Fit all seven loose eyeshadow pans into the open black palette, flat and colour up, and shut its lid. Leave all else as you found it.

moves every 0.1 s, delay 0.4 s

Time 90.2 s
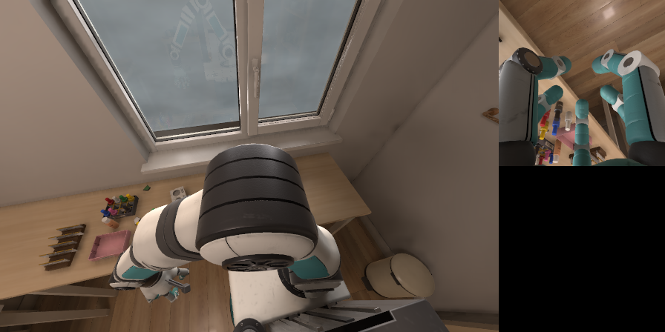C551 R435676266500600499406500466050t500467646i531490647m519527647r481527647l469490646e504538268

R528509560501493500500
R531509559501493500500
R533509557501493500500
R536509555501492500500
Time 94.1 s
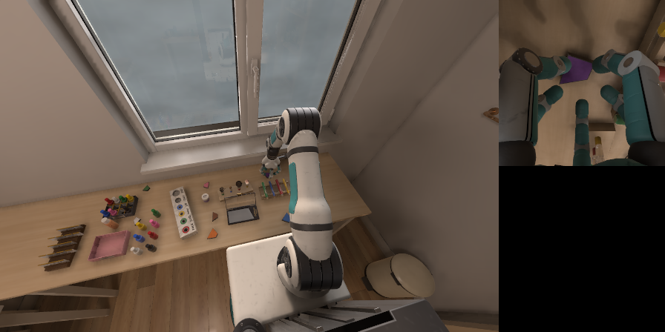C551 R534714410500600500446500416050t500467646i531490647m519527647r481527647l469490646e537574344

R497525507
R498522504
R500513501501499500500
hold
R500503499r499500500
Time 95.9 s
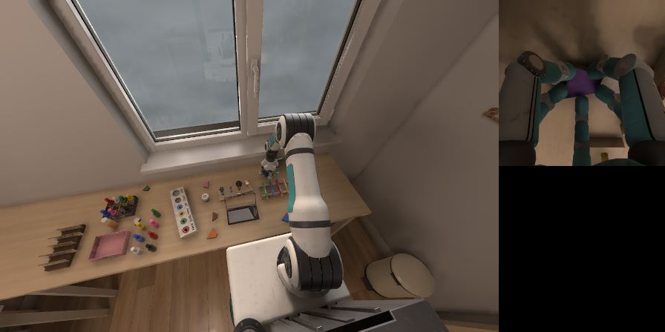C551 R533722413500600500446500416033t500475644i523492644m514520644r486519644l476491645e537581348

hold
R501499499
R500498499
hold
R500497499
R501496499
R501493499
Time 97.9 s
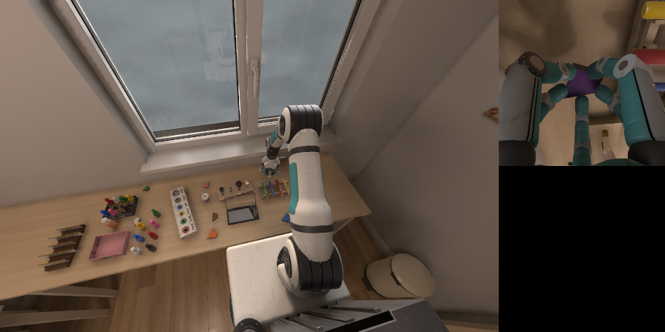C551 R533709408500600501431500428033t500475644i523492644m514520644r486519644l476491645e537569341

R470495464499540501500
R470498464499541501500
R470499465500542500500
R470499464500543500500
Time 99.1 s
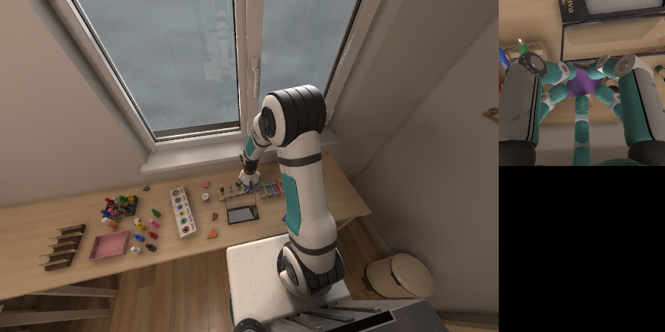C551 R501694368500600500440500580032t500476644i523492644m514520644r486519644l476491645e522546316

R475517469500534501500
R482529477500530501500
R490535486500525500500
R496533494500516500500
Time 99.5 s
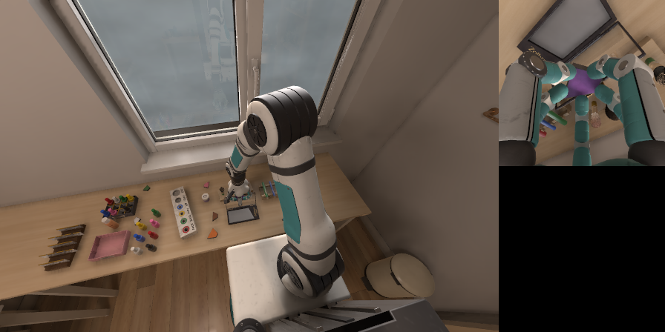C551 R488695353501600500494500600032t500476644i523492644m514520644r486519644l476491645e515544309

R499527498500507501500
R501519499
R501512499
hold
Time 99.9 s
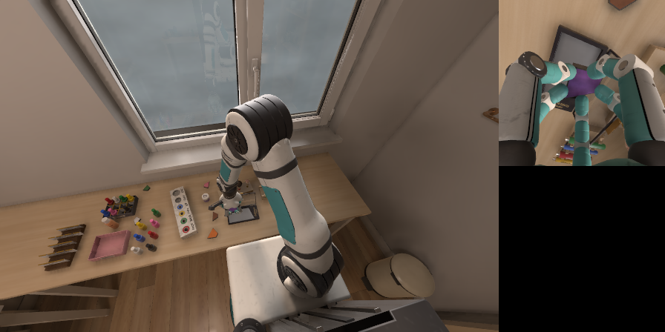C551 R479706343501600500537500593032t500476644i523492644m514520644r486519644l476491644e506550312

hold
R501499500
hold
hold
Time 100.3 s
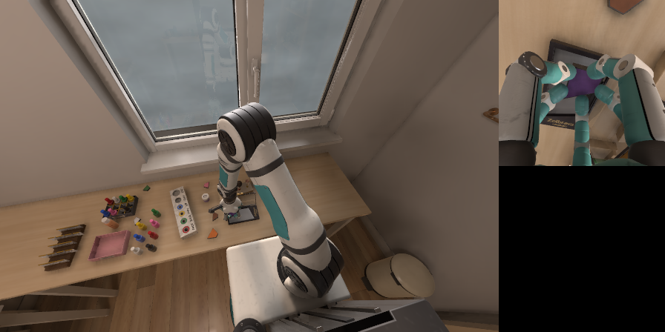C551 R479715342500600500543500590032t500476644i523492644m514520644r486519644l476491644e501556317

R502500499503501501500
R502500499505501502500
R503501499506501502500
R503501499507501501500
R501502498505501502500
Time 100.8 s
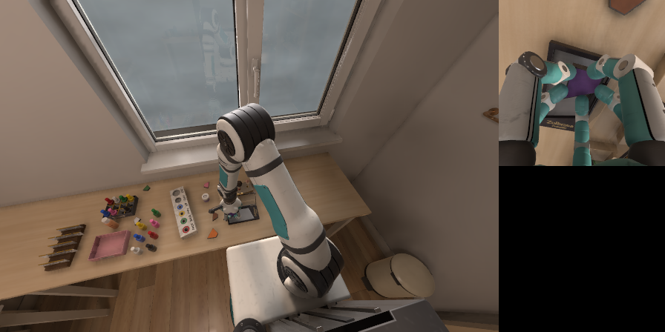C551 R479716343500600500543500590032t500476644i523492644m514520644r486519644l476491644e501557317

R500503498
R501505499
R501506500
R500506500
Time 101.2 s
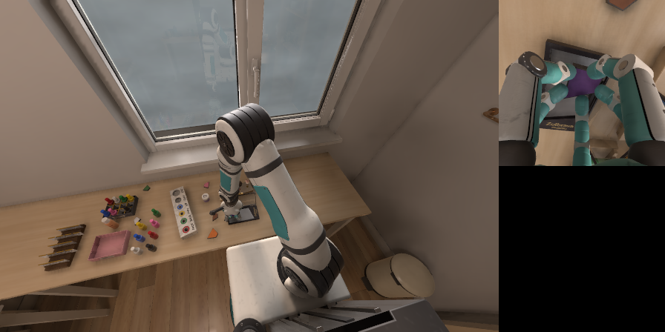C551 R479717343498600508544493589032t500476644i523492644m514520644r486519644l476491644e500556316

R498503500
R496500501
hold
hold
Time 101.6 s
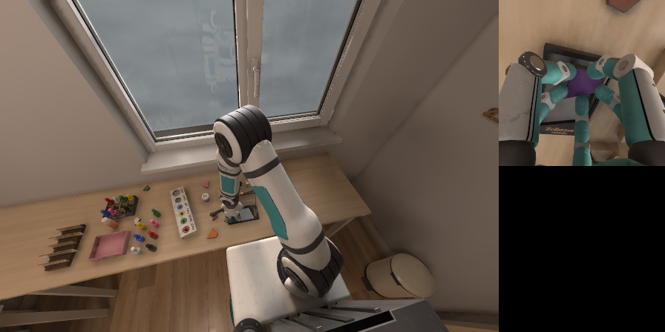C551 R479719343497599510545493589032t500476644i523492644m514520644r486519644l476491644e499558317

hold
hold
hold
Rt500499500i497502499m498498499r501498499l503503499
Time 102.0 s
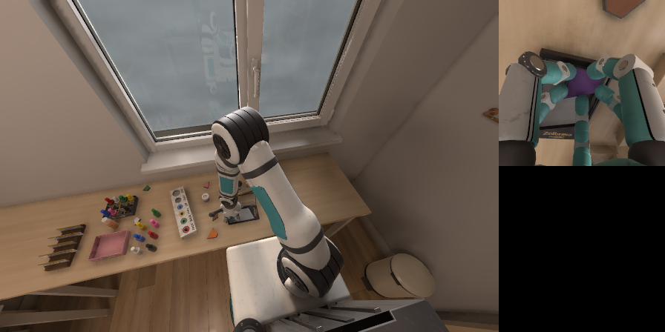C551 R478720343497599510545492589032t500476644i523492644m514520644r486519644l476491644e498559317

Rt500497502i502500501m501501501r499502501l499501501
R501496499t500493503i506499502m504505502r496506502l494500502
R501492499t500495502i507499502m504505502
R501488499t500494501i507498501m504506502r495506502l493498501
R502485499r497504501
R502488499
Rm501501500
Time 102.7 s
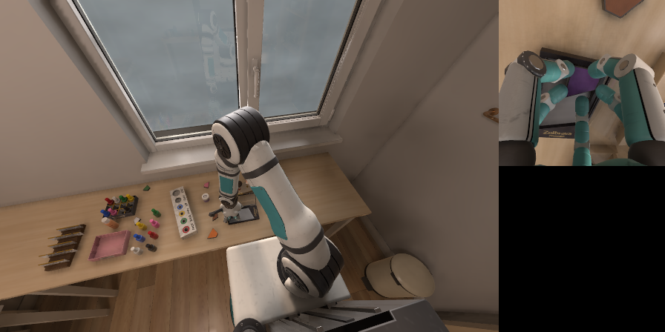C551 R478719343497599510545492589040t500471646i526492646m516522645r484522645l474491646e498559317

hold
hold
R501497500
R500495499501499500500
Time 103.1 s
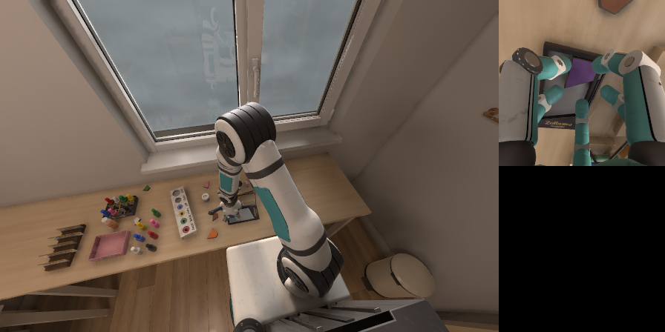C551 R478714343497599510545493589050t500467647i531490646m519526647r481527647l469490646e500555314

R498493497501490499500
R497494494500481498500
R495495493500474497500
R494496492500470497500
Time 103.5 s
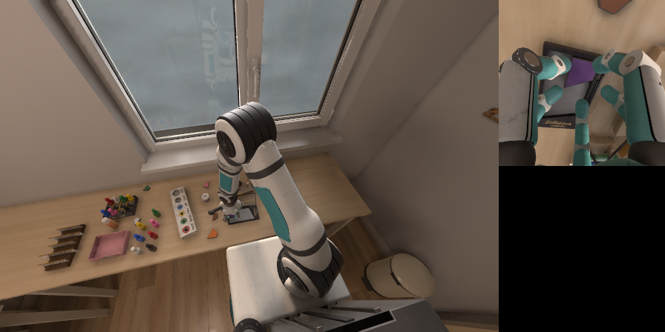C551 R478714343497599510545492589050t500467647i531490646m519527647r480527647l468490646e501554314

R493497491500468497500
R494498491500466497500
R493498491500464497500
R493498491500463497500
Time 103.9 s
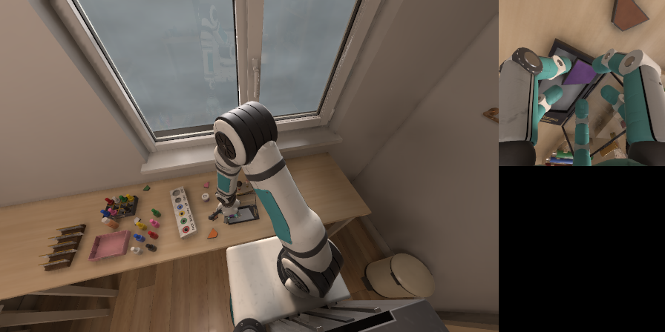C551 R476712341497599510516491598051t500467647i531490646m519527647r480527647l468490646e501553312

R493498491500461496500
R494499491500460496500
R494499491500459497500
R494499491500458497500
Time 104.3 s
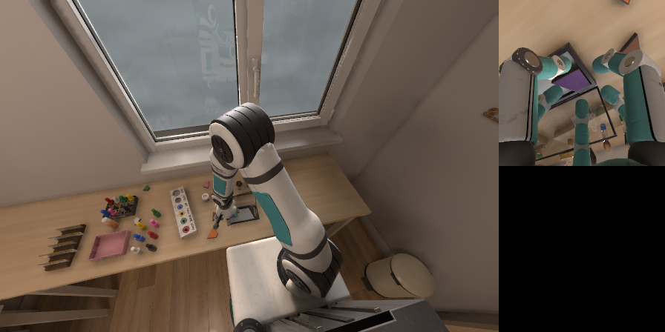C551 R472711337497600508466491594051t500467647i531490646m519527647r480527647l468490646e499552309

R493499491500458497500
R493499491500457497500
R493499491499456497500
R493499491499456498500
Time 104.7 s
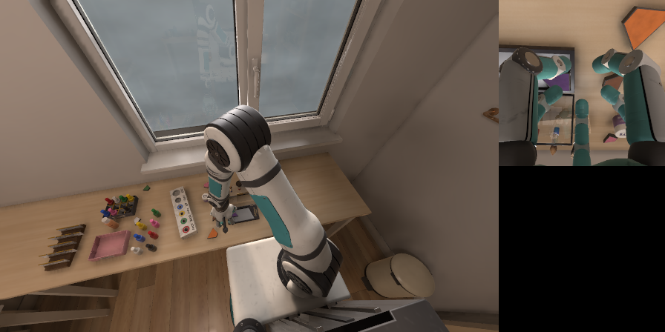C551 R469711334498600507419494559051t500467647i531490646m519527647r480527647l468490646e497552307

R494499491499456498500
R494499491500457498500
R493499491500457498500
R493499491500457498500
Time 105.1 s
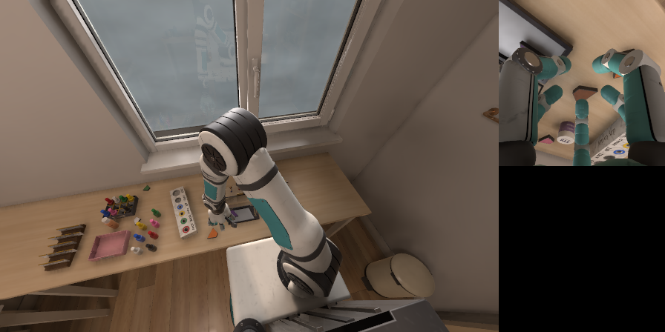C551 R466711330499600505400499499051t500467647i531490646m519527647r480527647l468490646e495553305

R493499491499458499500
R494500491499459499500
R494500491499460499500
R493500491499461499500
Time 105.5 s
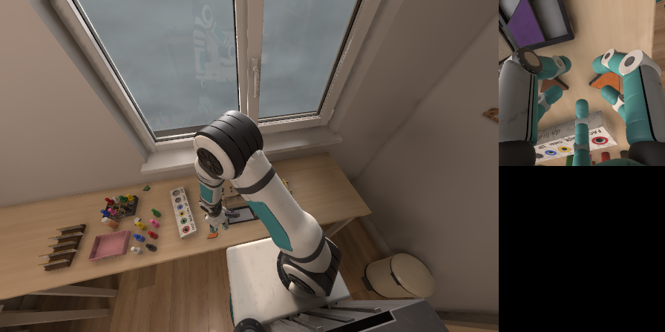C551 R463711326499600504420501440051t500467647i531490646m519527647r480527647l468490646e493553303

R493500491500463499500
R494501491500464499500
R494501491499466500500
R494502492499468500500
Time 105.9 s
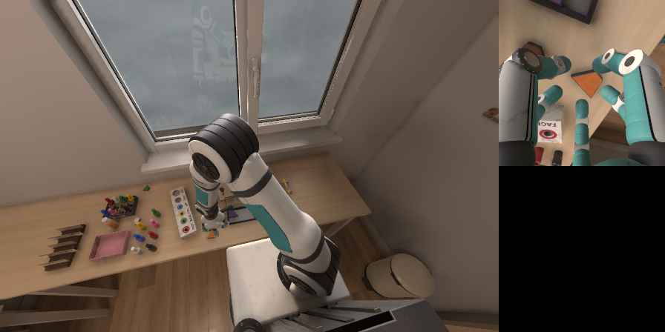C551 R460711323499600502468501405051t500467647i531490646m520527647r480527647l468490646e492553302

R494503493499471500500
R495505493499474500500
R498505495500483500500
R500505498500492500500
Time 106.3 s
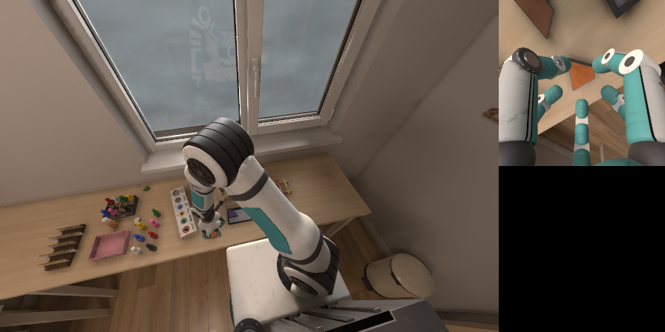C551 R457712319500600501519501402051t500467647i531490646m520527647r480527647l468490646e490554300

R501504499500497500500
R501502500
hold
hold
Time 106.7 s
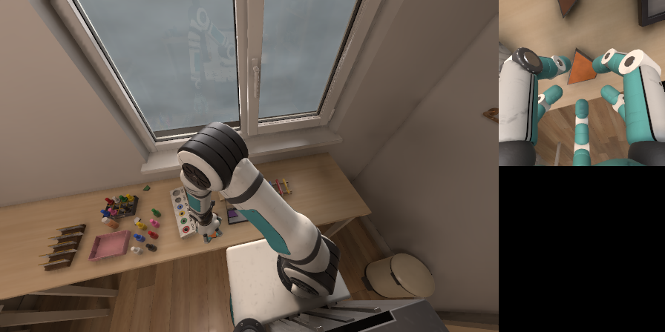C551 R455714317500600500549500413051t500467647i531490646m519527647r480527647l468490646e487556299

hold
R501508499r501499500
R500516499500500501500t500504499i496501499m497496499r503495498l505502499
R501517499t500501500i499500500m499499500r501499500l501500500
R501512499t500501500i499500500m499498500r501498500l501501500
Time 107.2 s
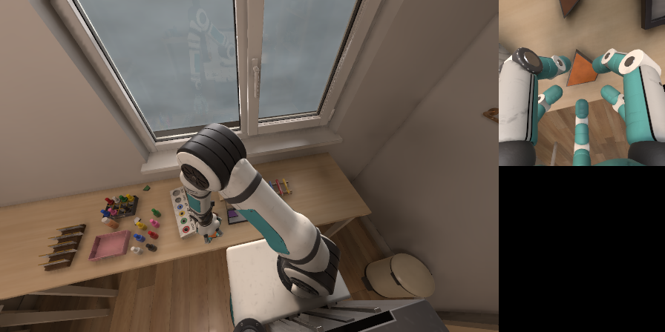C551 R455715317500600500550500414051t500467647i531490646m519527647r480527647l468490646e486557300

R501506499t500504499i495502498m496495498r504495498l505502498
Rt500501500i499500500m499499500r501499500l501500500
R501499500i501500501m501501501r499501501l499500501
Ri502499502r499501501l499500501
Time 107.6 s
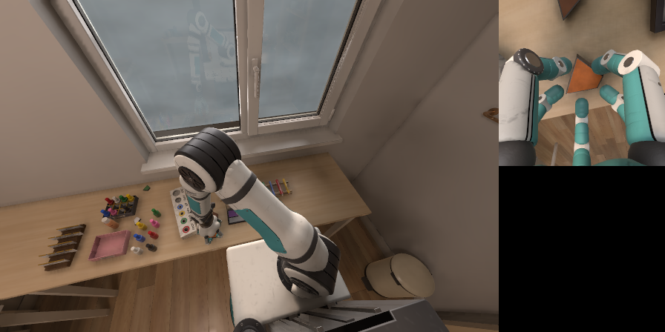C551 R455720317500600500550500414045t500469646i529490646m518525646r482524646l471490646e483561301

Ri498501501r502497501l503501501
Ri496501500r503496500l504501500
Ri495502500r503496500l505501500
Ri495502500r503495500l505502500
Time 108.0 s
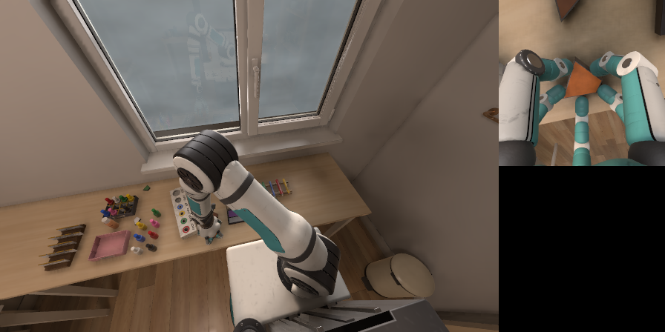C551 R454722317500600500550500414042t500470646i528491646m517524646r483523646l472491646e482562302

Ri498501499m498498499r501498499l502501499
Rt500504499i494502497m495494497r504495497l506502497
Rt500507497i489503494m493490495r507491494l510503494
Rt500506498i490503495m494492496r506492495l509503496
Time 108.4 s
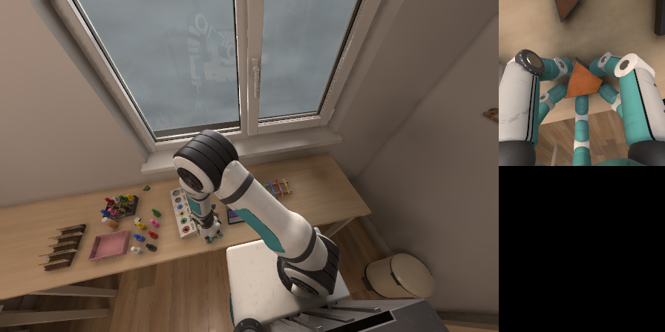C551 R455722317500600500550500414042t500470646i526491647m518525647r485521647l474491647e482562302

Rt500502499i493502497m497496498r503495497l505503498
Rm498497499r502496498l505504498
Rt500502499i494502497m497496498r503494497l506504497
Ri493503497m496495498r504493497l507505497
Rt500503499i492503497r504493496l508505496
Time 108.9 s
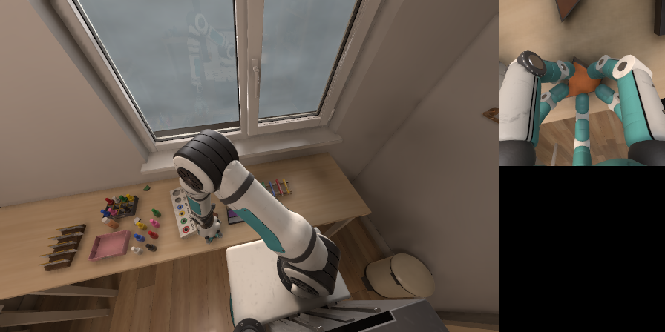C551 R454722317499600500550500414032t500474644i522492645m515520644r488518645l478491645e482562302

hold
R501500499
hold
R501499499
hold
R502498499
R502497500
R501495500m496494497
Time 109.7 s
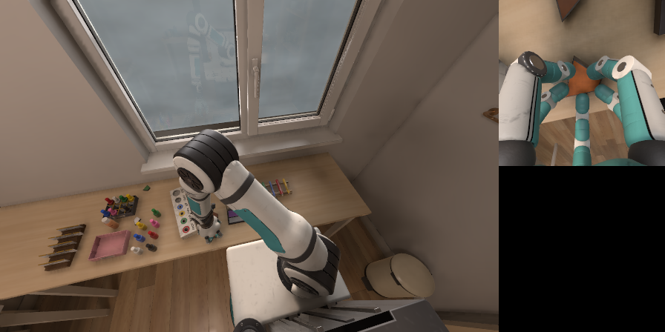C551 R454722317500600500550500414031t500474645i522493645m515520645r488518645l478491645e482562302

R501493500
hold
hold
R501499499
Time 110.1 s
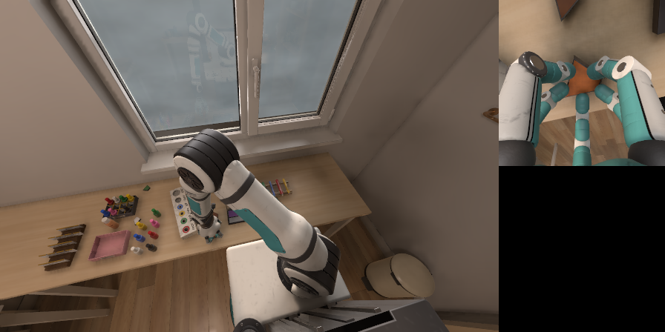C551 R455721317500600500550500414031t500475644i522493645m515520645r488517645l478490645e483561302

hold
R501497499
R503489501500503500500
R507480505500507500500
R520478516500517500500
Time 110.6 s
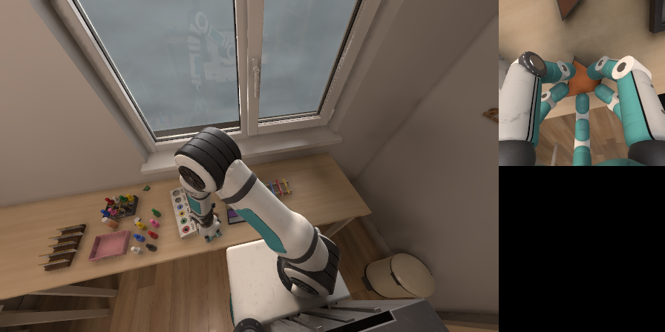C551 R455720317500600500550500414031t500475644i522493645m515520645r488517645l478490645e484560301

R533482528500527500500
R542490536500536500500
R545496539500540500500
R545500538500540499500
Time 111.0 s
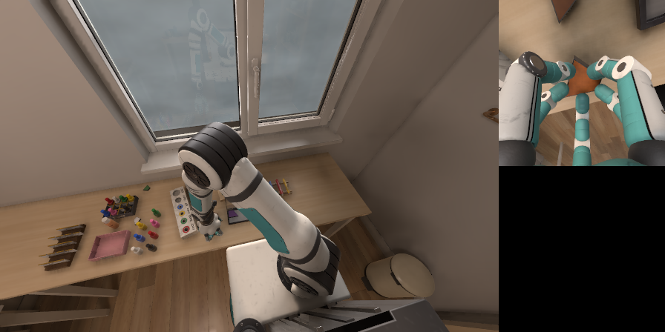C551 R457714319500600500544500410031t500475644i522493645m515520645r488517645l478490645e487557301

R543501536500537499500
R536504530500529499500
R527507523501520499500
R516510513501511499500
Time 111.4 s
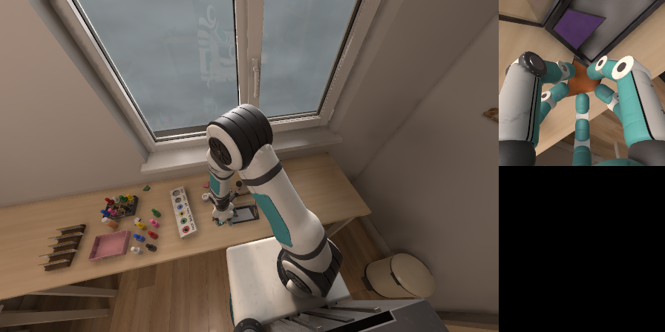C551 R473711334499600500492500400031t500475644i522493645m515520645r488517645l478490645e498552308

R507510505500505500500
R503506501500502500500
hold
hold
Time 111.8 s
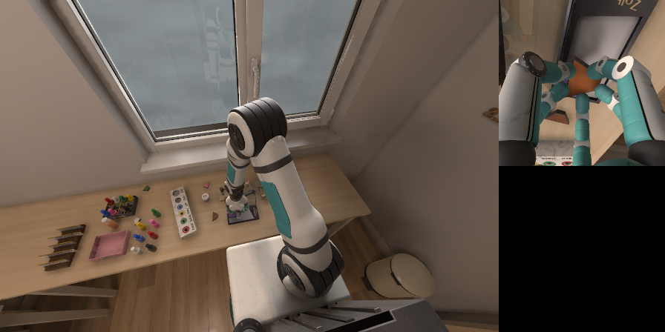C551 R487713346500600500455500410031t500475644i522493645m515520645r488517645l478490645e506554317

hold
R501500499503500500500
R501501499505499500500
R501501498505499500500
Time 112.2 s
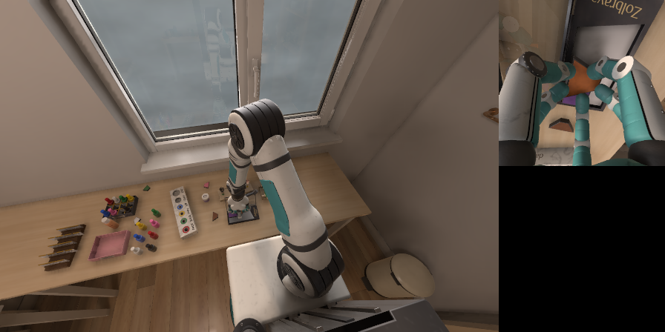C551 R488716346500600499453500412031t500475644i522493645m515520645r488517645l478490645e506556320

R502500499505500500500
R502500499506500500500
R500501498505499501500
R499503498
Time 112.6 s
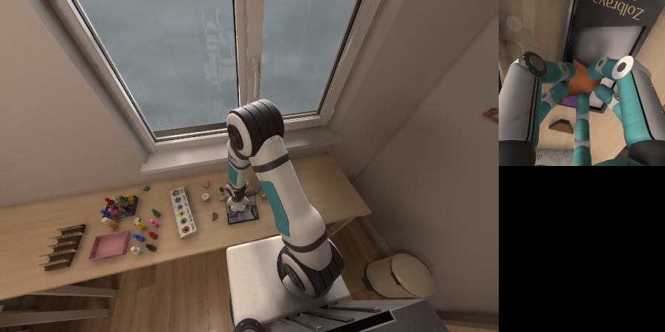C551 R488716346500600504454504412031t500475644i522493645m515520645r488517645l478490645e505556320

R501505499
R501506499
R501505499
R499502500
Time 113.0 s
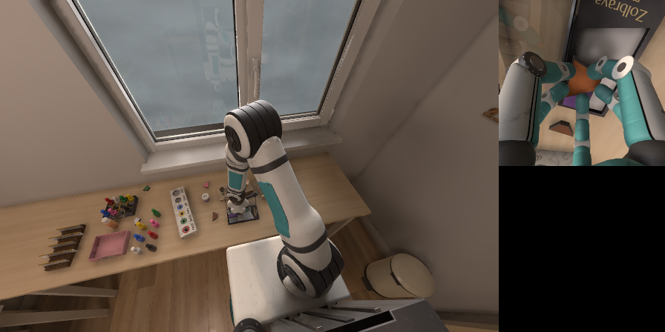C551 R488717346499599511454509412031t500475644i522493645m515520645r488517645l478490645e504556319

R498500500
hold
hold
hold
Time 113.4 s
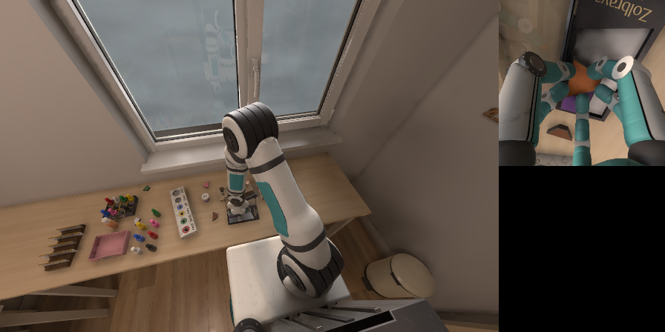C551 R488719346500599511454509412031t500475644i522493645m515520645r488517645l478490645e503558320

Rt500501500i494502497m497496498r503495498l505505497
Rt500498501i500500499m500500499r499501500l500503499
Rt500495502i505498501m503504501r495506501l494501501
Rt500495502i507498502m503505502r494507502l493500502
Rm503505502r494507501l493499501
Ri503499501m501502501r496504502l497499501
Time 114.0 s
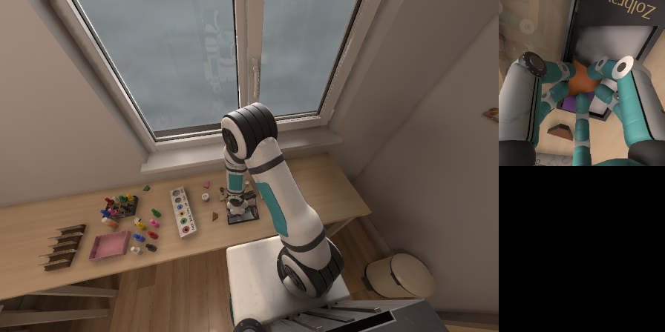C551 R487719346500599511454509412031t500475645i522493645m515520645r488517645l478490645e502558320

R501497500t500499500i502499500m501501500r496505501l498500500
R501494500
R501489499t500497500i503499500m502502500r497504501l498499500
R501485499r499501500l498499500
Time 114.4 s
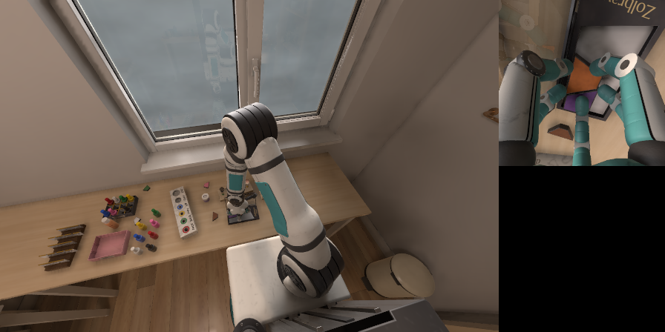C551 R487719346499599511454509412041t500470647i528491647m517524646r484522646l472491647e502558320

R501487499
hold
hold
hold
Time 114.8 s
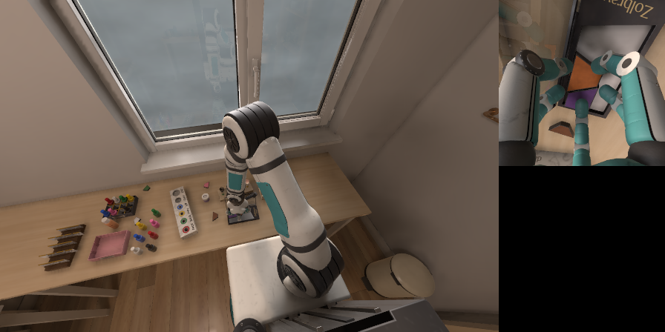C551 R487717346499599511454509412047t500469647i530490647m518525646r481527647l471491647e504556318

R503496499500503500500m500501500l499500500
R505493499500506501500
R511492499500513502500
R517494498499521502500
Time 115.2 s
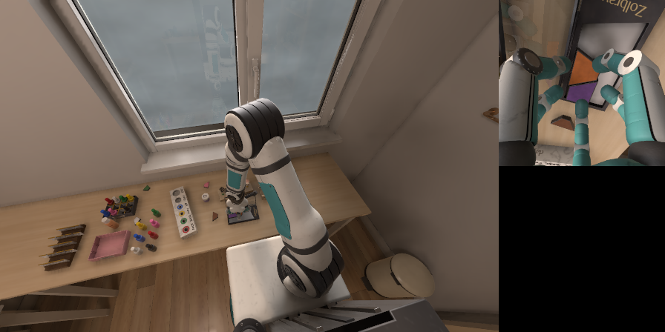C551 R487714346499599511454509412050t500467647i531490647m520526647r480527647l469490647e505554317

R520496497499527503500
R521497497499530503500
R521498497499532503500
R521498498499534503500
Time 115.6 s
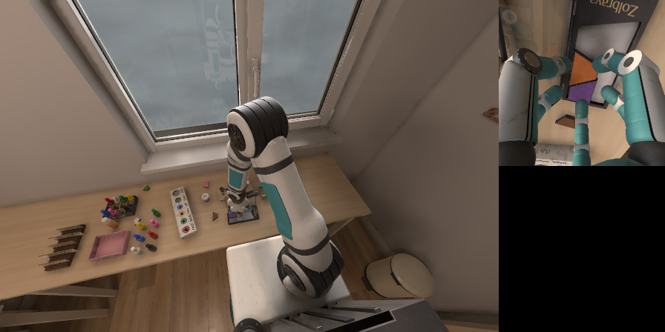C551 R489712346499599511445509417050t500467647i531490647m519527647r480527647l468490647e507552316

R522499497499536503500
R522499497499537503500
R521499497499538503500
R521499497499540503500
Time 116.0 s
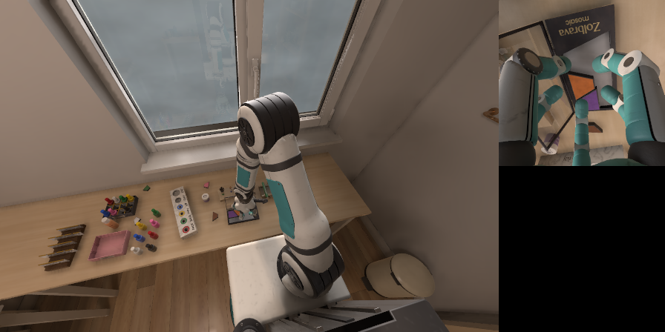C551 R497711345499600509415504447050t500467647i531490647m520527647r480527647l468490647e512550317

R521499498499541503500
R522499498499541503500
R522499497499542502500
R522499497499542502500
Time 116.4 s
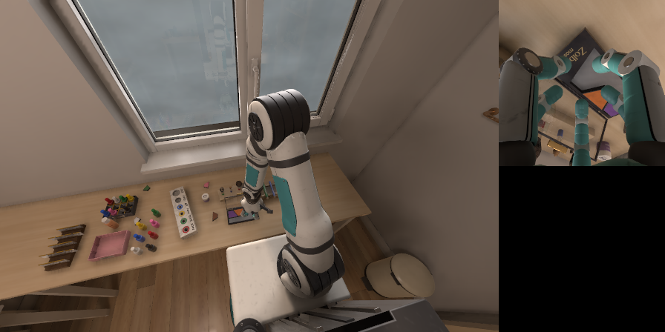C551 R506711344499600508400500499050t500467647i531490647m520527647r480527647l468490647e517549318

R522499497499543502500
R522499497499543502500
R521499498499543502500
R521498498499543502500
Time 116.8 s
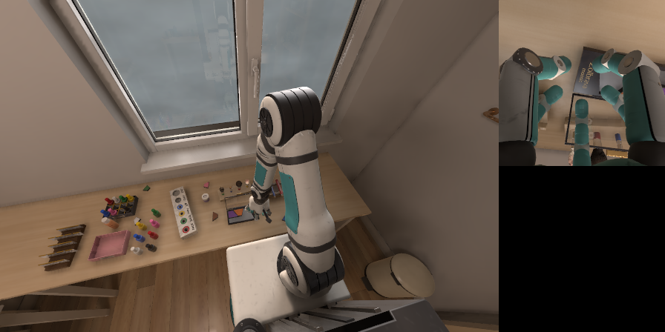C551 R515711343500600506418496557050t500467647i531490647m520527647r480527647l468490647e522549320

R521498498499542502500
R522499497499542502500
R522499497499541501500
R522499497499540501500
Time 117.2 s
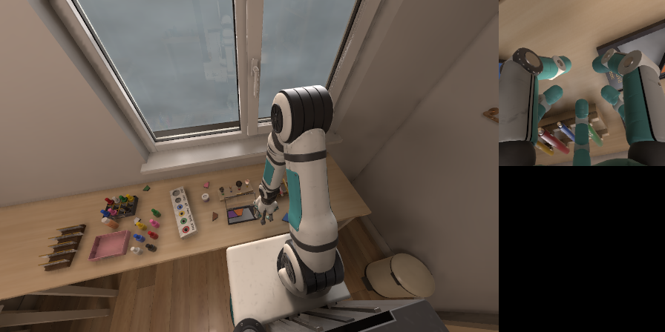C551 R524711342500600505468495595050t500467647i531490647m520527647r480527647l468490647e528548321

R521499497499539501500
R521500497499539501500
R521500497499537500500
R522500497499536500500
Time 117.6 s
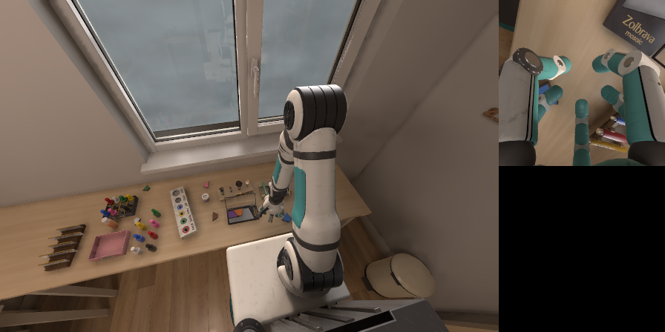C551 R532711341500600503529497596050t500467647i531490647m519527647r480527647l468490647e535548322

R522501497499534500500
R521502497499532500500
R520503497499529500500
R519504497499526500500
